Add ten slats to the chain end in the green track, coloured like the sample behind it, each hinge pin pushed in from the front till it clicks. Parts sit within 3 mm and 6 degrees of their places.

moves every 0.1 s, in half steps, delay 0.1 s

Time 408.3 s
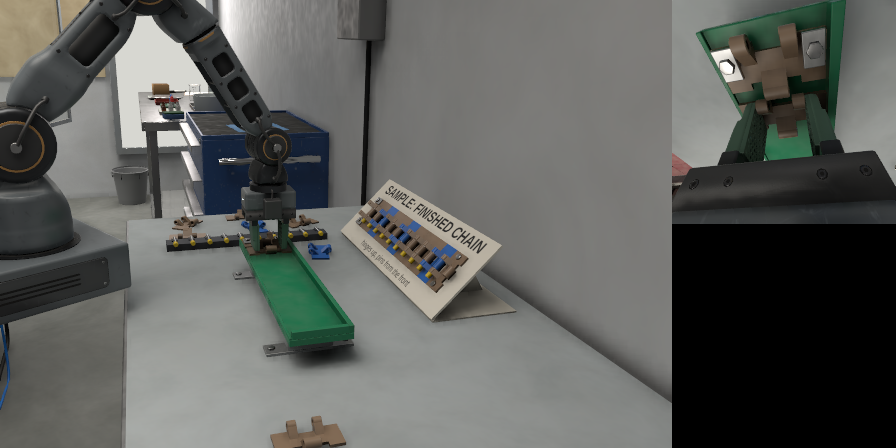C517 R469602536500600499596500529042e422485513

R492506520
R493506522
R491506523503500501500
hold
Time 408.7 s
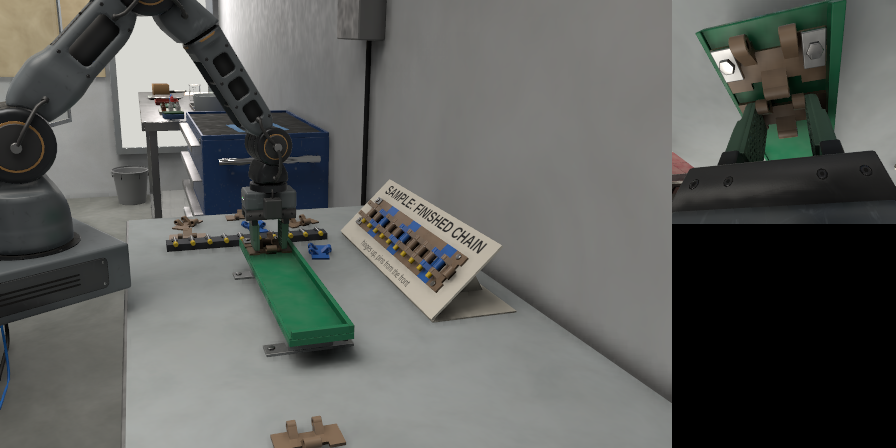C517 R469602536500600499596500529042e422485514

R492506524
hold
R493504522
R497500509
R499494496
R499486496
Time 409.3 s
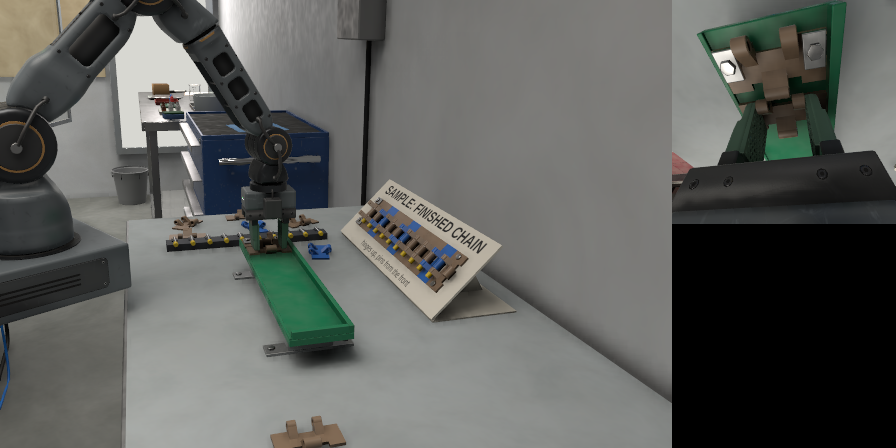C517 R468602537500600499596500529042e422485514

R500480493
R502486492500502500500
R501494487
R502498489
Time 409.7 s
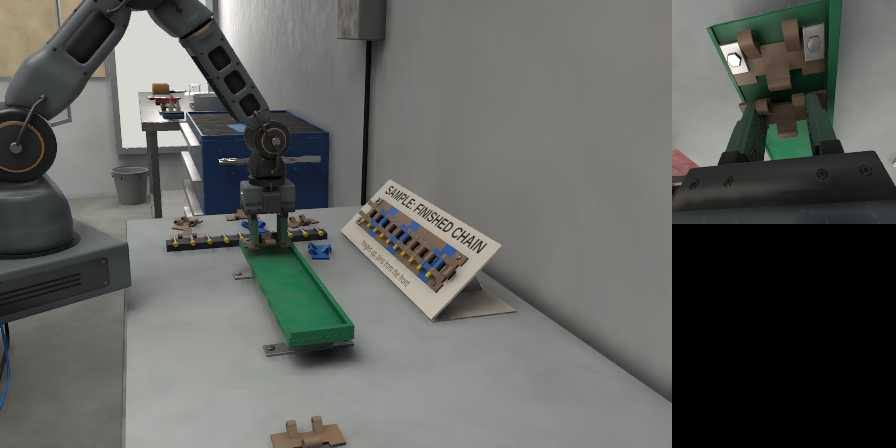C517 R468599535500600500596500529042e420483512

hold
hold
hold
R499506503
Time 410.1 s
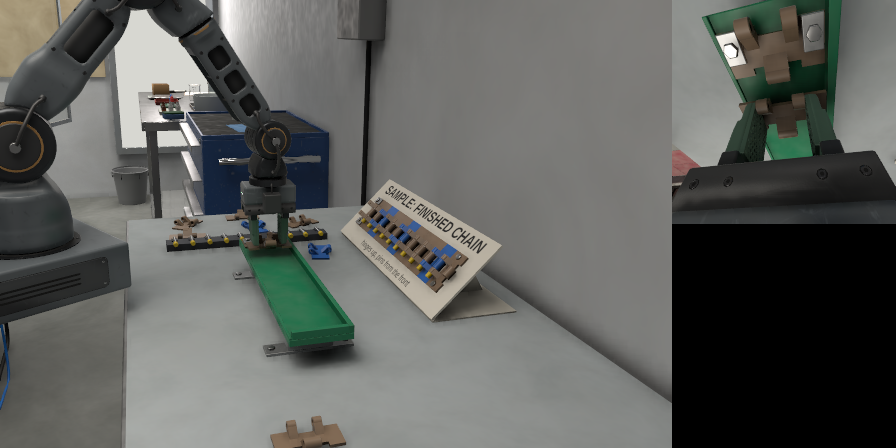C517 R469598534500600500596500528042e421483511

R500514507
R502516506
R502512506500498500500
hold
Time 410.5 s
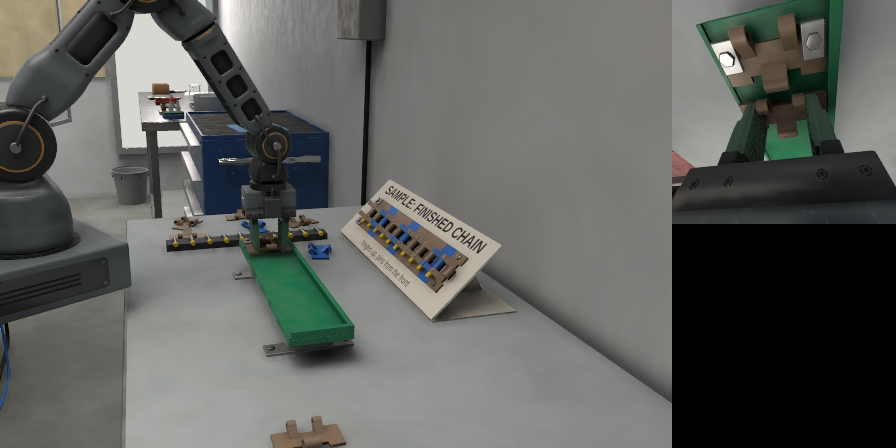C517 R469601535500600500596500528042e422484512

R499504503
hold
hold
hold
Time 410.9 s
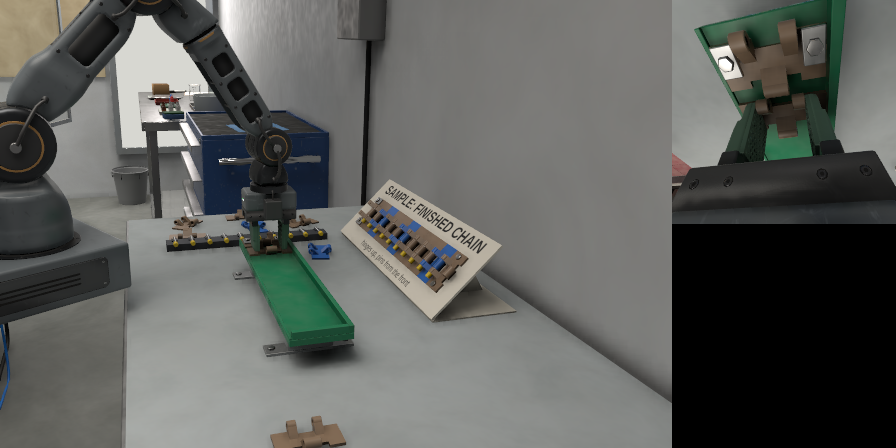C517 R469602535500600500596500529042e422485513

hold
R497500499
R497500502
R497502507
R496502512
R495504518
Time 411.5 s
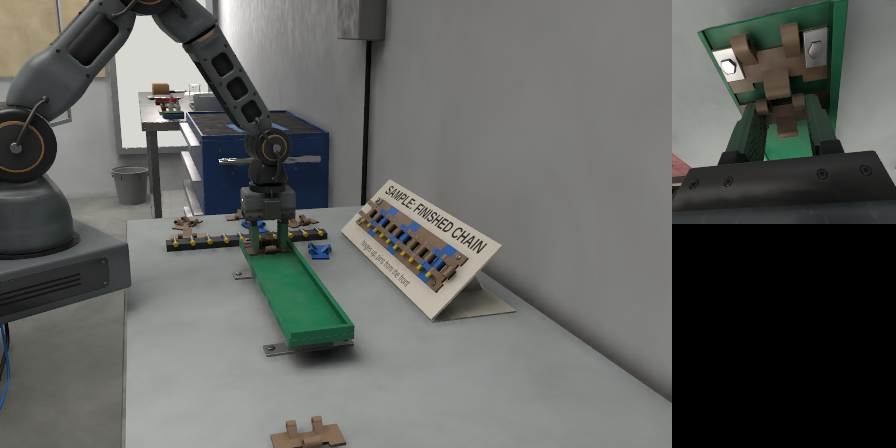C517 R468602536500600500596500529042e422485513

R494504520
R494504523
R494504523
hold
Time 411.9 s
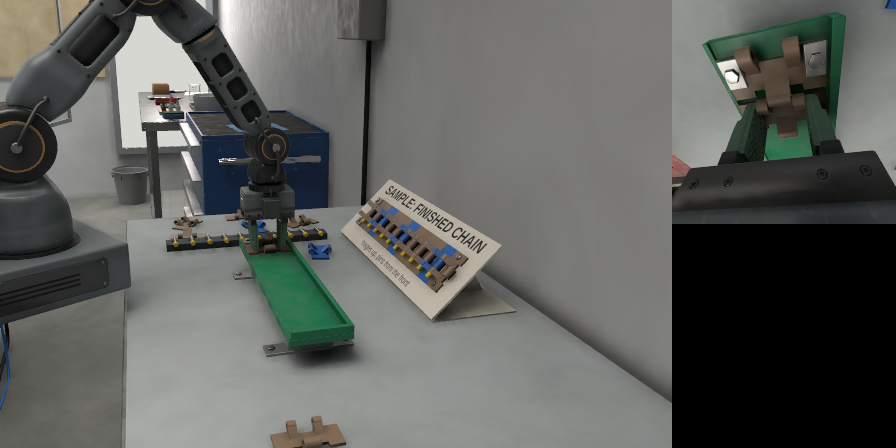C517 R468602539500600500596500529042e422485514

hold
hold
R500500500500500500510
hold
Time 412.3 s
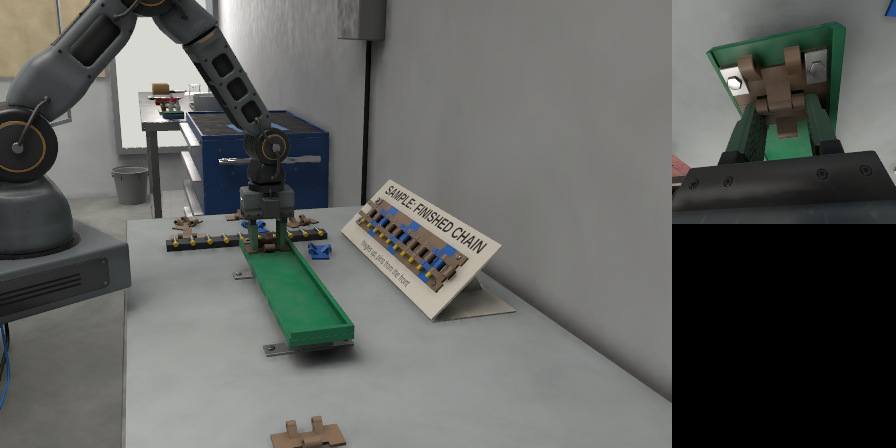C517 R467602539500600500596500529042e422485515

hold
hold
hold
hold
R500490500
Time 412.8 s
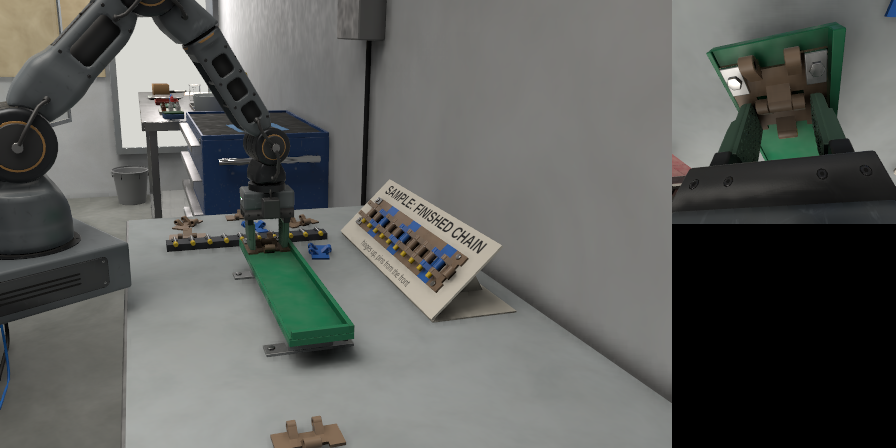C517 R467602539500600500596500529052e422485515

R500472500
R496464498500486500518
R489474498500462500500
R479486497500438500500
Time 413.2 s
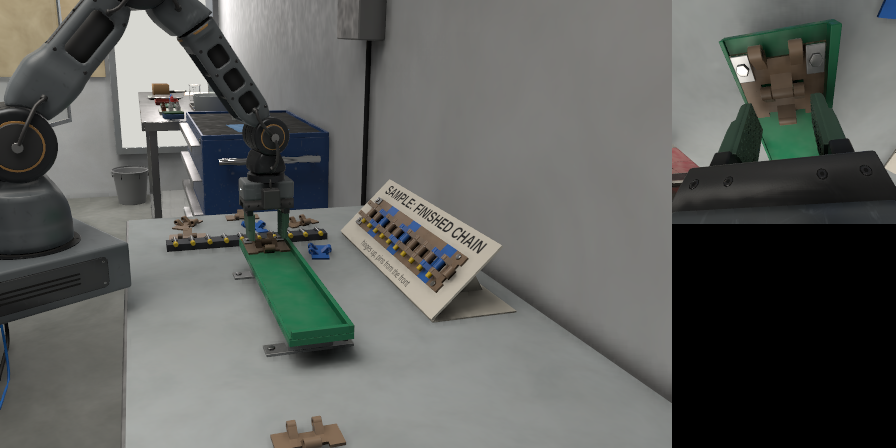C517 R467597539500600500593500536052e419483513

R472490494500418500500
R470492494501406502500
R470494494501404502500
R470496494500404500500
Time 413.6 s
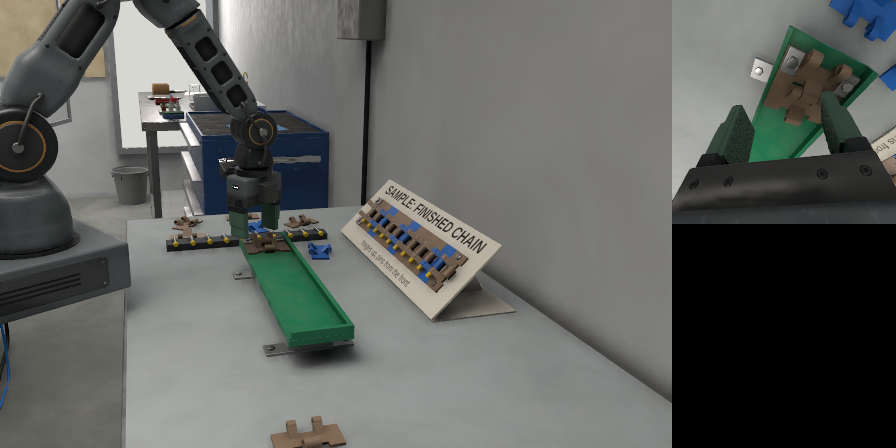C517 R461595537500600500556500583070e415479512

R470496494500406500500
R472498494500416500500
R478500495500428500500
R483502497500446500500
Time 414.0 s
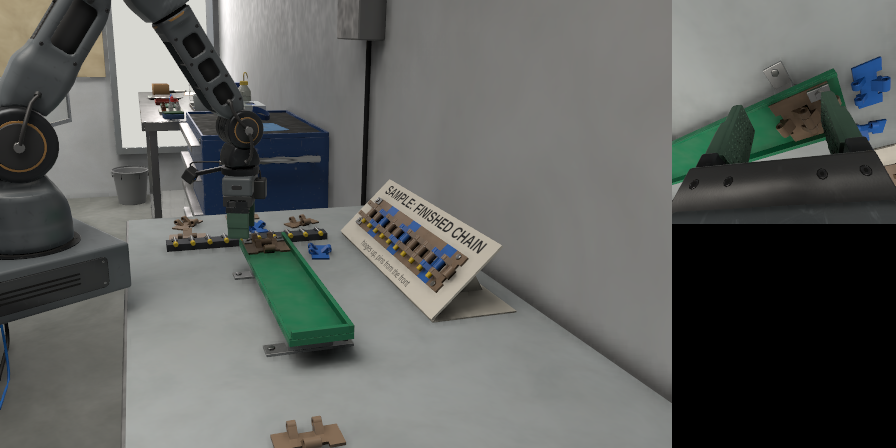C517 R455594536500600500494500600070e411477511

R488506496500464500500
R494508499500482500500
hold
R500500500500498500500
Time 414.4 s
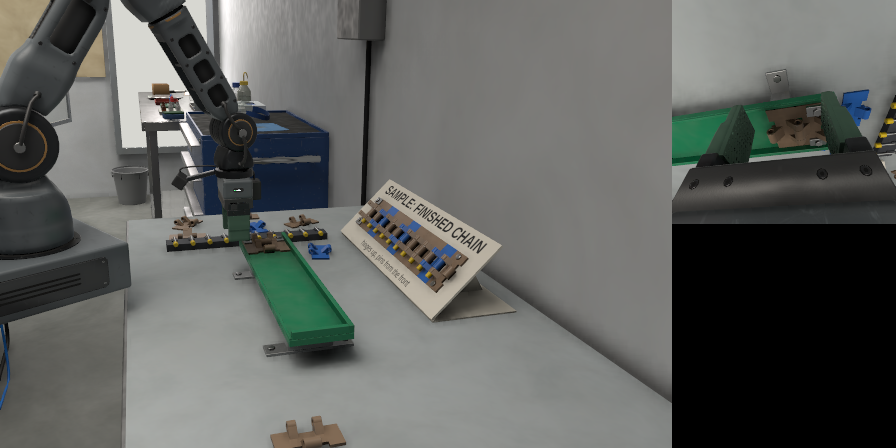C517 R453596536500600500471500596070e411476511

hold
hold
R496494512498486501500
R492488527500466500500
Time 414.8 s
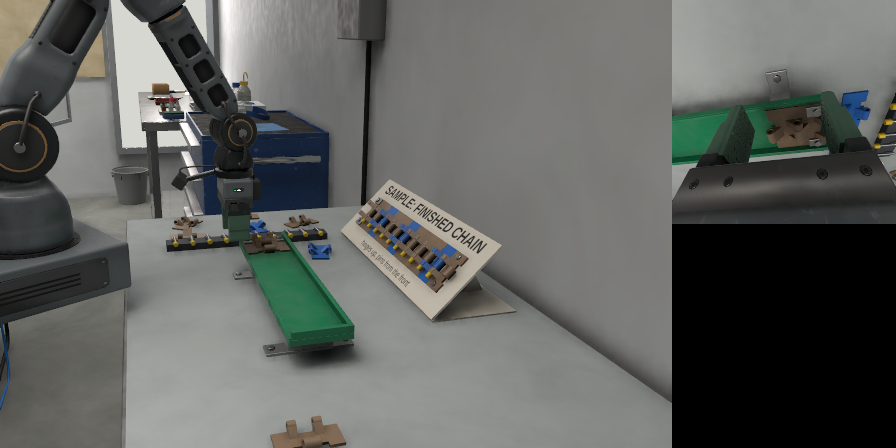C517 R453595536500600500470500595070e411476511

R484490549500438500500
R481496565500414500460
R478502579501400502500
R475508581501396502500
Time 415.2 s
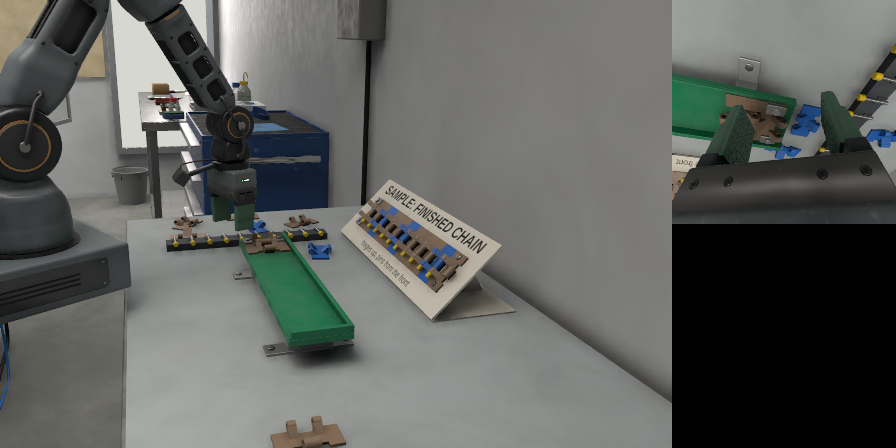C517 R449594547500600500427500569070e408477514

R475516581500396500500
R477524578500398500500
R480532568501410502500
R483536554501426502500
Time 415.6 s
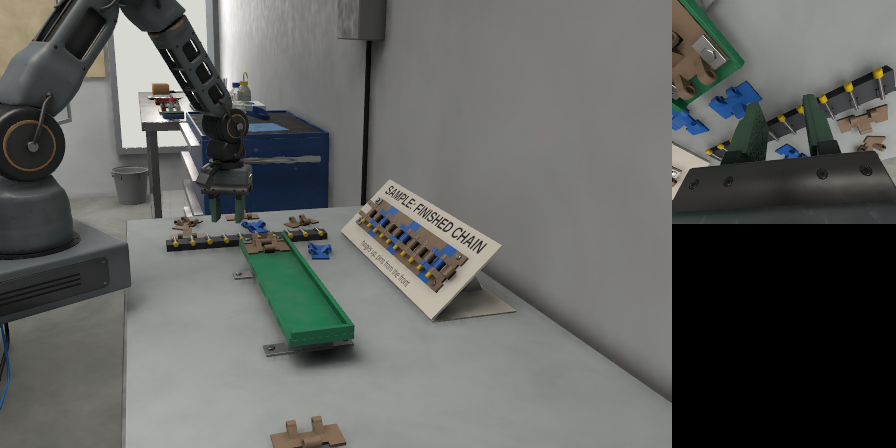C517 R444598564500600499400500500034e408481524

R490538535502454499500
R497534517502478499500
R499520503
R500506500
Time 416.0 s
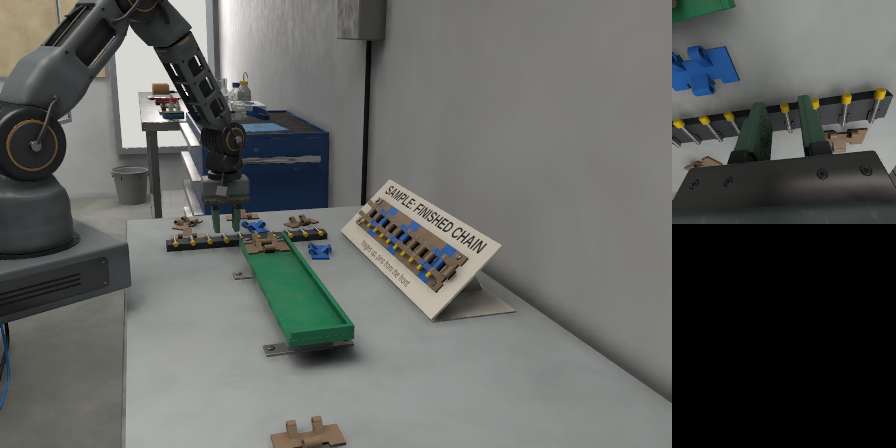C517 R442605571500600500404500470030e410487532

R500500500500500500500
hold
hold
R500510500
R500520500500500500494
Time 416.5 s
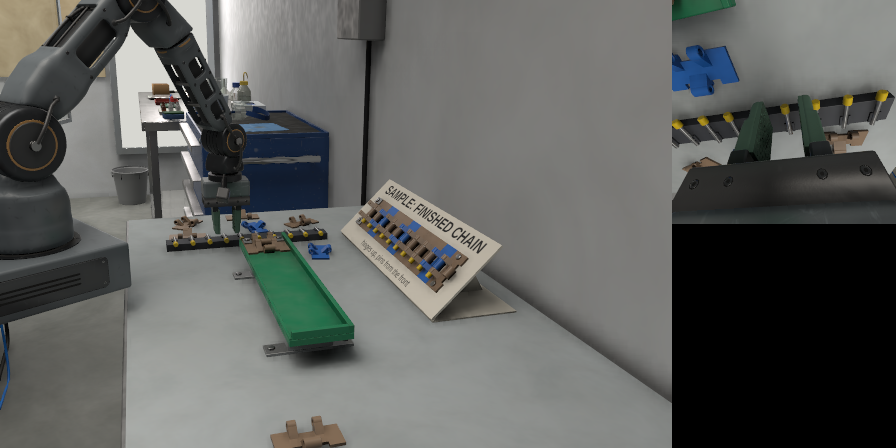C517 R442605571500600500405500470030e411487532

R503528501
R503530501500500500492
R500524500
R500514500500500500475
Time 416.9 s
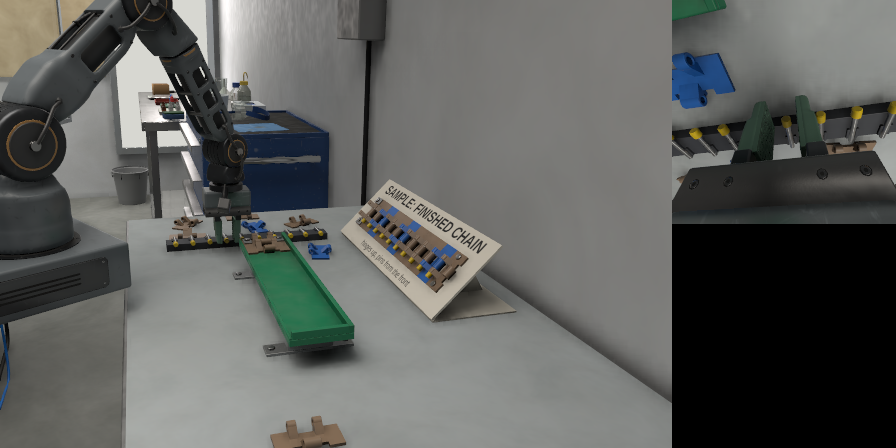C517 R443611571500600500405500470022e413491534

hold
R500500500
hold
R500498500
R500490500
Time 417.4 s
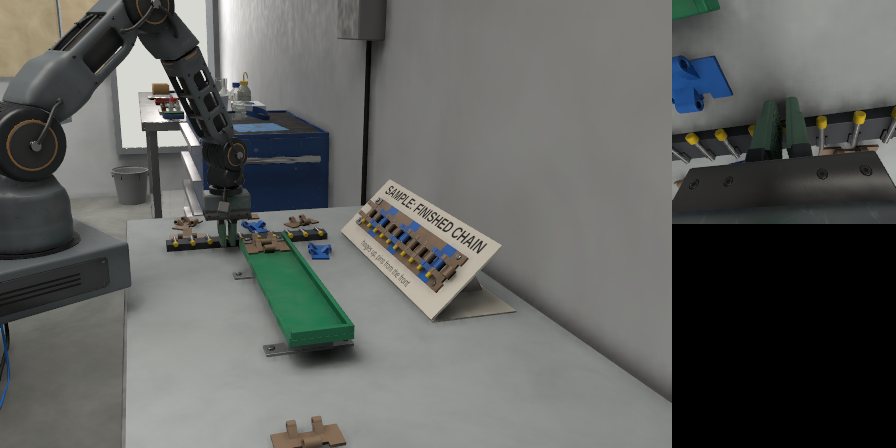C517 R443612571500600500405500470009e413492535

R499480496500504500500
R497472481501524502500
R495466463501546504500
R495462441500570507500
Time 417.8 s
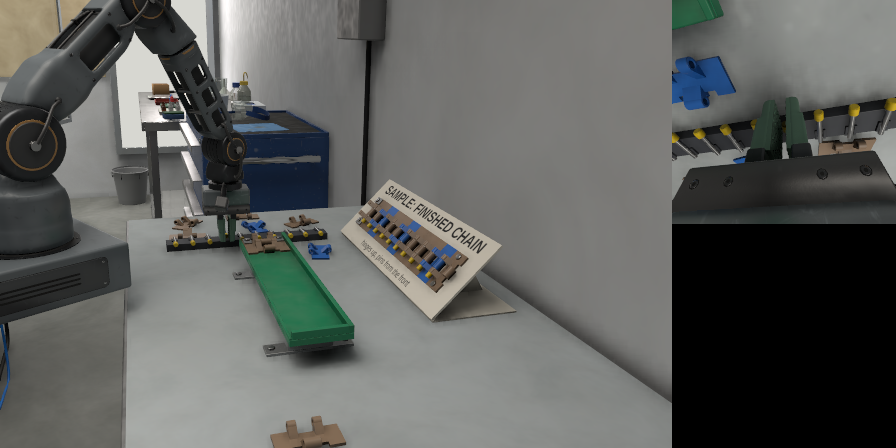C517 R442609569500600500403500477009e412489533

R493460428498588508500
R493462421501596509500
R493468421503598508500
R495476424506598508500
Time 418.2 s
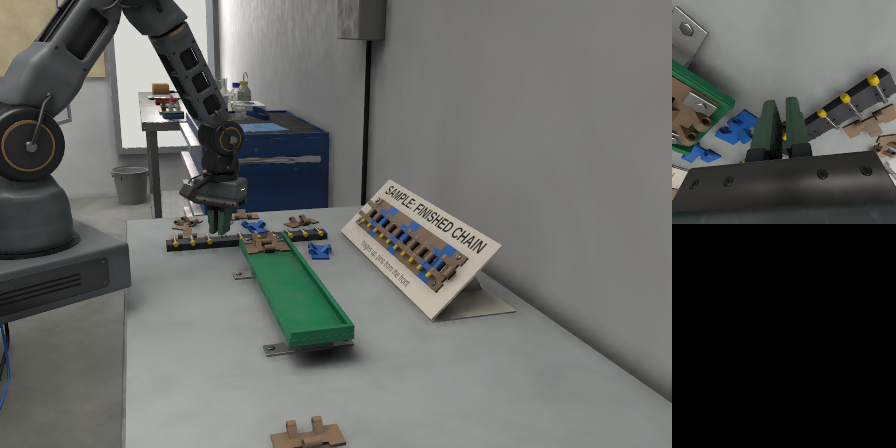C517 R441601555495600503407494536009e410480521

R498484427506596508500
R506498436504586507500
R512514449504570502500
R517524472503544501500
